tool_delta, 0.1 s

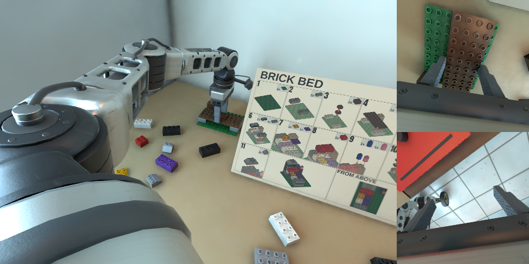R 583 285 -320, 0 100 0, 58 0 -81, 110. L 85 425 602, 0 100 0, -44 0 -90, 63. Base. Head 54 40. Camera 469, 0 65 76, 100 0 0

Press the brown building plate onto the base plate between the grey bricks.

R500500500 L488506487500500499500 B500500500
